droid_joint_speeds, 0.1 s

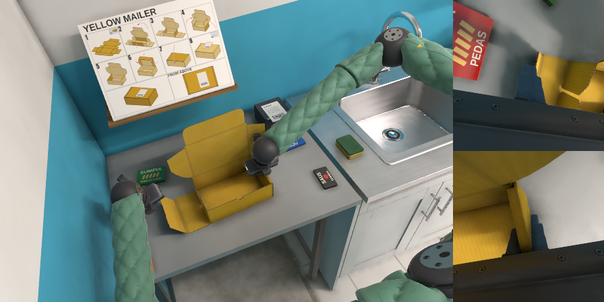R joints 94 4 -112 95 68 -73 106, 738 207 20, 38 -6 -92, -15 -99 0, 9. L joints 43 71 -42 94 90 -66 8, 797 579 76, 36 -34 -87, -14 -94 30, 0. Torso joints 740. Base. Camera 70 628 956, 64 -29 -71, -52 -84 -12

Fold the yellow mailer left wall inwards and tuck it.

[0.00, 0.00, 0.00, -0.01, 0.00, 0.00, 0.00, 0.94, -0.04, -0.05, -0.02, 0.07, 0.04, 0.04, 0.11, 1.00, 0.000, 0.000, 0.000, 0.00]
